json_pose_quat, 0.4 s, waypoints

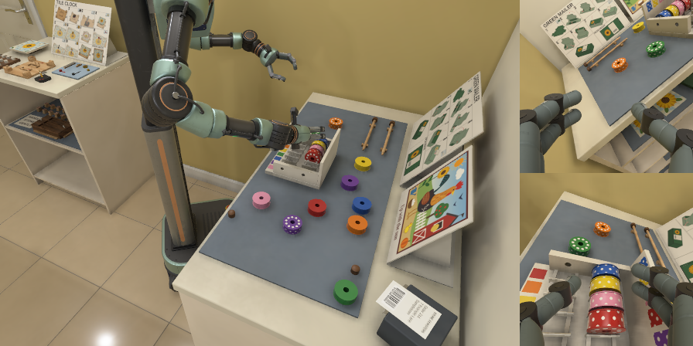R 405 -309 125, 67 58 -47, 74 -55 37, 56, tips 0 -37 145, 12 36 146, -12 37 147. L 451 137 145, 60 -71 -37, -76 -36 -54, 55, tips 0 37 145, 12 -35 146, -12 -36 147. Base. Camera 42 -1211 782, 16 74 -66, 98 -21 0
{"right": {"position": [0.405, -0.309, 0.125], "rotation": [0.071, -0.720, -0.467, -0.508], "gripper": 0.056, "thumb": [0.000, -0.037, 0.145], "index": [0.012, 0.036, 0.146], "middle": [-0.012, 0.037, 0.147]}, "left": {"position": [0.451, 0.137, 0.145], "rotation": [0.072, 0.607, -0.562, 0.557], "gripper": 0.055, "thumb": [0.000, 0.037, 0.145], "index": [0.012, -0.035, 0.146], "middle": [-0.012, -0.036, 0.147]}, "base": [0.000, 0.000, 0.000]}

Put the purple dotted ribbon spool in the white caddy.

{"right": {"index": [0.012, 0.035, 0.147], "middle": [-0.012, 0.036, 0.147]}, "left": {"thumb": [0.000, 0.036, 0.145]}, "base": [0.000, -0.004, -0.043]}
